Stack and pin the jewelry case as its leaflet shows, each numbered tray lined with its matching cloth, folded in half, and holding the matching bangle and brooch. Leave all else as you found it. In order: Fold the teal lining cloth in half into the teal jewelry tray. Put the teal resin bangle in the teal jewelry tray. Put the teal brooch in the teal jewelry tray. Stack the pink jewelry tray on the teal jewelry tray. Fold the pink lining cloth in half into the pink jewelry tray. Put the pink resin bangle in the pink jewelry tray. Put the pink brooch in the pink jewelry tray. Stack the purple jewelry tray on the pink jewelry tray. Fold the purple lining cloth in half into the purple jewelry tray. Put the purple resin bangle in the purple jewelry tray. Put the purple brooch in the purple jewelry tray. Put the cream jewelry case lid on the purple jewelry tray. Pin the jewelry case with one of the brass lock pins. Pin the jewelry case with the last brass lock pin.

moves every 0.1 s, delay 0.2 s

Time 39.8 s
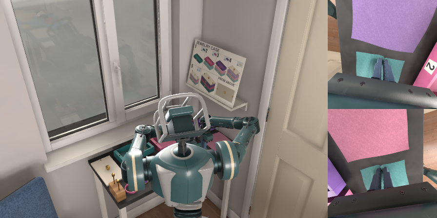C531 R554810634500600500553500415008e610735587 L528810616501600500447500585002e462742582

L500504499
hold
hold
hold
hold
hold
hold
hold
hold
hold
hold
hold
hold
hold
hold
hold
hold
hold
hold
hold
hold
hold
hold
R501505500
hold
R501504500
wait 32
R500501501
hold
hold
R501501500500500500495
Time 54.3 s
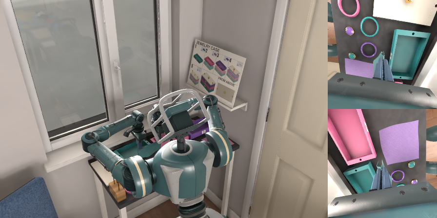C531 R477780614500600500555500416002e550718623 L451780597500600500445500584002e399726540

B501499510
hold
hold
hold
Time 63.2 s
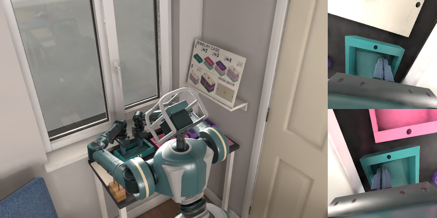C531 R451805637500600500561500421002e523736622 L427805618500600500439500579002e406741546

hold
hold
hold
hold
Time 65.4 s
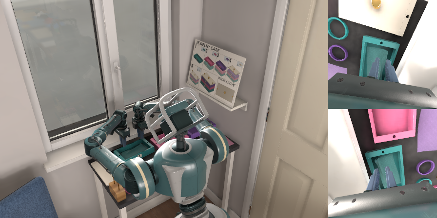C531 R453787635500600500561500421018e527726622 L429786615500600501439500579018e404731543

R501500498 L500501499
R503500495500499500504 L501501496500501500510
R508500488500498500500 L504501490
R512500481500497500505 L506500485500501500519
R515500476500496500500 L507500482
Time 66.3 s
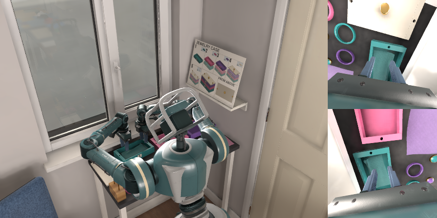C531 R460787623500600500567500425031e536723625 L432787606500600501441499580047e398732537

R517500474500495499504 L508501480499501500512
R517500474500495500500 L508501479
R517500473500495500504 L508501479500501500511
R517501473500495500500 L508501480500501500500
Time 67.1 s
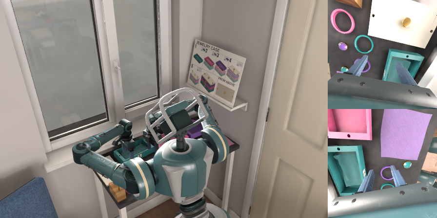C531 R475788599500600500577500436046e545721627 L439788588499600501443499582083e393731528

R513512474500495500500e496500499 L508512482500501500504
R512513474500494500500 L509513482500501500500e497501494
R512512474499494500504 L508512482500501500505e497501494
R512511476499495500500 L508510483500501500500
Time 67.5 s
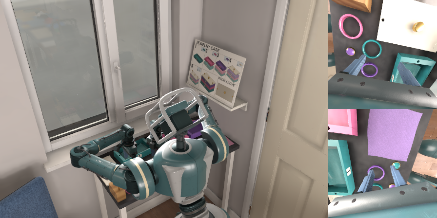C531 R481792588500600500582500443046e543722626 L443793580500600500444500583091e391733525

R510510478500496500500 L507510485
R507507485500497500500 L505507490499501500500
R503503493 L502504495
R501501498
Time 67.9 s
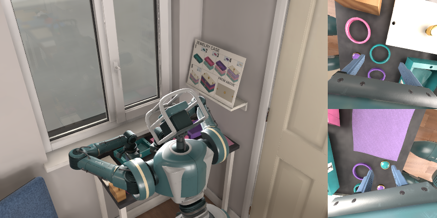C531 R485797578500600500586500449050e541724626 L446797573500600500445500584096e390735523

hold
hold
hold
hold
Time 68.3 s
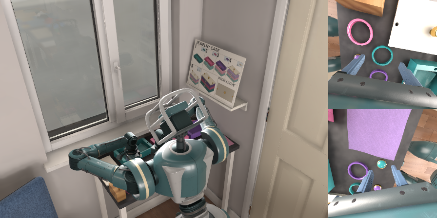C531 R486798577500600499586500449050e540724626 L446798572500600499446500584096e390735523

R500501500 L500501500
R500504500 L500503500
R500506500500499500500 L500505500
R500506500 L500506500
R500505500 L500506500
R500505500 L500505500
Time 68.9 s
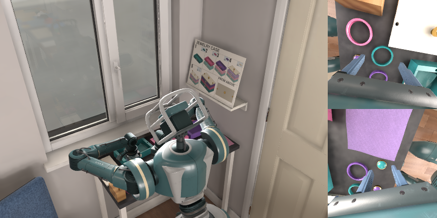C531 R486800577500600500587500450050e540725626 L446800572500600500446500584096e390736523

R499506500 L500505500501500500500
R499506500500500500497 L500505500501500500497
R500506500 L500505499
R500506500 L501505499
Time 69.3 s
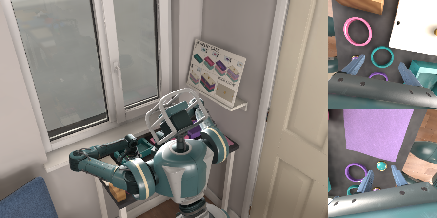C531 R486802577500600500587500450047e539727626 L446802572500600500446500584096e390737523

R500506500 L501506500
R500505500 L500506500
R500505500 L500505500
R500505500 L500505500
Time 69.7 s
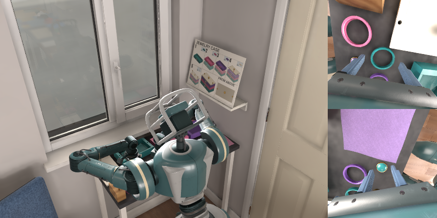C531 R486805577500600500587500450047e539728626 L447804572500600500446500584093e390739523

R500506500 L500505500
R500506500 L500505500
R500506500 L500505500
R500506500 L500506500
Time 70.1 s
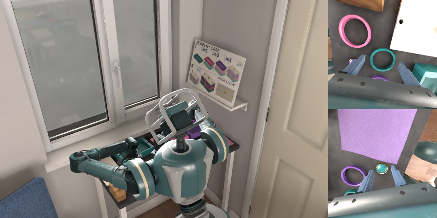C531 R486807577500600500587500450047e538730626 L447807572500600500446500584093e390740523

R500505500e497499499 L500506500
R499505500 L500505500
L500503500
R500502500 L500502500
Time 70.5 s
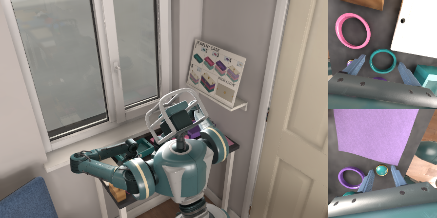C531 R486809577500600500587500450047e537730626 L447809572500600500446500584093e390741524

hold
hold
R500500500500500500496 L500500500500500500496
hold
R500500500500500500496 L500500500500500500496
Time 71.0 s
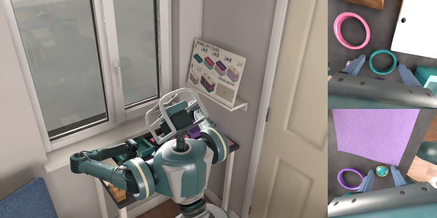C531 R486810577500600500587500450047e537731626 L447809572500600500446500584092e390741524

R500500500500500500496
L500500500500500500496
R500500500500500500496
L500500500500500500496
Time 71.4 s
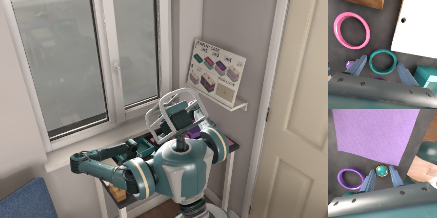C531 R486810577500600500587500450039e537731626 L447810572500600500446500584082e390741524

R500500500500500500496
L500500500500500500496
R500500500500500500496
L500500500500500500496
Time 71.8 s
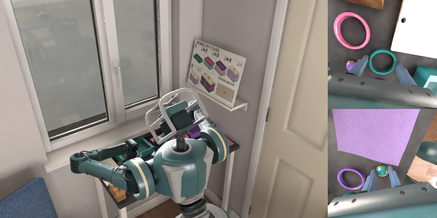C531 R486810577500600500587500450033e537731626 L447810572500600500446500584077e390741524

R500500500500500500496
R500500500500500500505 L500500500500500500496
L500500500500500500505
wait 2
R500498500 L500498500
R501495500 L500494500
R501486501 L500485501
R501478501501500500500 L500477503
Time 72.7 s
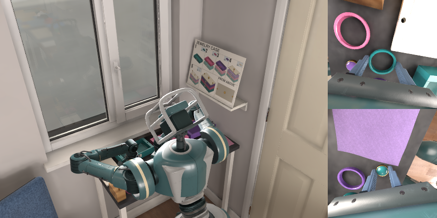C531 R486809577500600500587500450032e538730626 L447809572500600500446500584074e390741523

R501475501 L499473505500498499500
R502477501 L499475506500495499500
R502484502 L498483508499491500500
R502491503 L498490511500487500500
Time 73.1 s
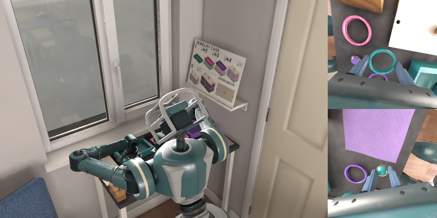C531 R486800577500600501587500450032e540725626 L446799574501600501444500583074e390736523

R502495504 L498494512500484500500
R501496504 L498496512500484500500
R501496504 L498496512500484500500
R502496504 L497496512500484500500e503495505
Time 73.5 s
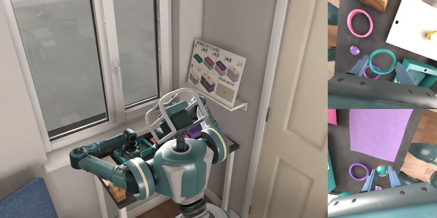C531 R487796579500600500587500450032e543723626 L446795578501600500429501570074e391735526

R502496503 L497496512500483501500
R502496503 L497496512500483501500
R502495504 L498496512501484500500
R502496504 L498496512501484500500
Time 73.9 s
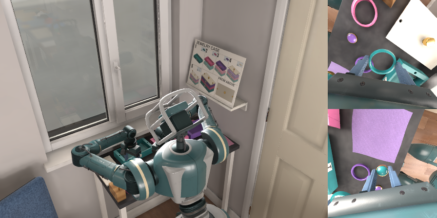C531 R488794580500600500587500450032e545722627 L444793583500600500413500550074e393733529

R502496503 L497495513500484500500
R501496503e503494500 L497495513500484500500
R501496504 L498497513500484500500
R502497504 L498498513500483500500
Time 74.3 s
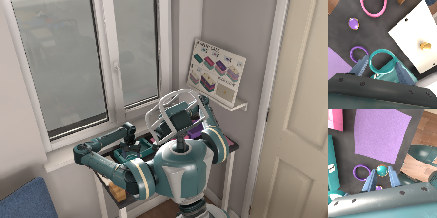C531 R488793582500600500587500450032e547721627 L443791589500600500404500527074e395732531

R502499504 L497500515500483500500
R501499504 L497500517501484500500
R500499504 L497502518501484500500
R500499504 L497502519500484500500
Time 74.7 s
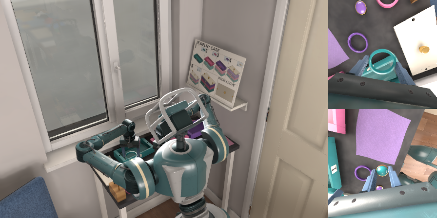C531 R489791583500600500587500450032e549720627 L442790595500600500400500502074e397732535

R501499504 L496502519500484500500
R501499504 L497502519500484500500
R501499503 L497502519500483500500
R501499503 L497501519501483501500e510498511
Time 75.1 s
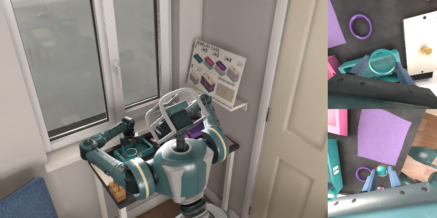C531 R489791585500600500587500450032e550720627 L441791603501600500402501478074e401733540

R501499504 L497501518501484501500e511497512
R500499504 L497501518500484500500
R500499504 L497504518500485500500
R501499504 L498507516501486500500
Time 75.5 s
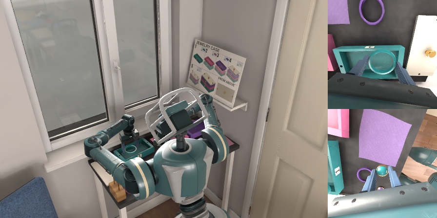C531 R490791587500600500587500450032e552721627 L439792611500600500411500454074e406733545

R501499505 L499513511501491500500
R500500505 L499518505500495500500
R500500503 L499516502
R500500502 L499508500
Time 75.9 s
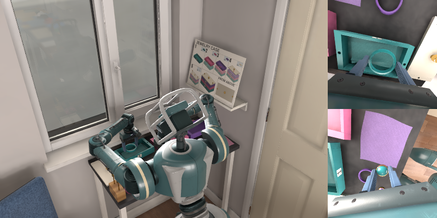C531 R490790589500600500587500450032e553721627 L439796617500600500420500440074e409736548

L500503500
hold
hold
hold
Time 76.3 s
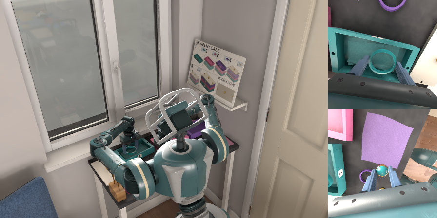C531 R490790590500600500587500450032e554721627 L439800617500600500421500439074e409738548

L500500500
L500502500
L501505500
L501506499
L500505500
L499504500
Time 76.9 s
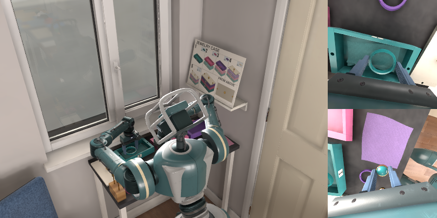C531 R490790590500600500587500450032e554721627 L439801617500600500421500439074e409738548

L500504500
L500505500
L500505500
L500505500
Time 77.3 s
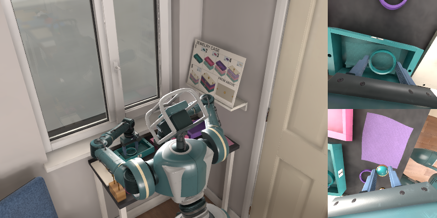C531 R490790590500600500587500450032e554721627 L439803617500600500421500439074e409739548

L501505500
L500505500
L500505500
L500505500
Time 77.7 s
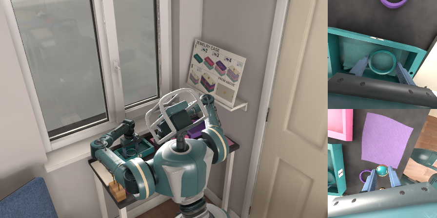C531 R490790590500600500587500450032e554721627 L439805617500600500421500439074e409741548

L500505500
L500500500
hold
hold
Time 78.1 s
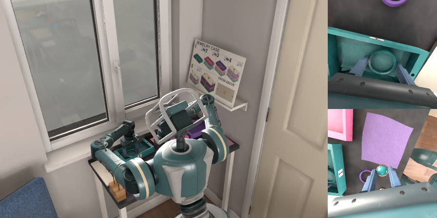C531 R490790589500600500587500450032e553721627 L439807617500600500421500439074e409741548

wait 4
L500500500500500500511
hold
hold
hold
